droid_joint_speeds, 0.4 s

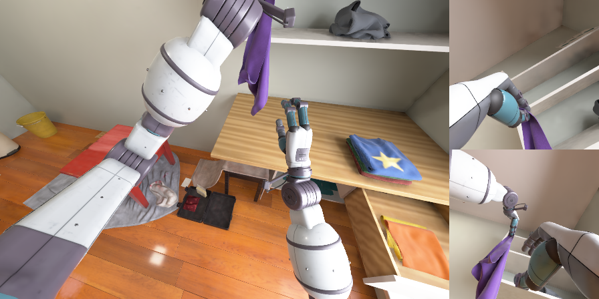R joints 23 11 -3 130 26 16 -18, 640 -189 1087, 98 9 17, -17 -1 99, 59, tips 22 18 153, 30 97 155, 6 98 155. L joints 92 11 -40 114 -10 -57 45, 805 -113 1385, 91 -32 -27, -26 9 -96, 0, tips 21 -49 153, 30 -64 155, 6 -60 154. Torso joints 403. Base. Head 0 46. Camera 228 -1 1354, 69 0 -72, 0 -100 0

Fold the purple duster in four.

[0.00, 0.00, 0.00, 0.00, 0.00, 0.00, 0.00, 0.51, 0.000, 0.000, 0.000, 0.000, 0.000, 0.000, 0.000, 0.000, 0.000, 0.00, 0.00, 0.00, 0.00, 0.00, 0.00, 0.00, 1.00, 0.000, 0.000, 0.000, 0.000, 0.000, 0.000, 0.000, 0.000, 0.000, 0.000, 0.000, 0.000, 0.000, 0.00, 0.00]
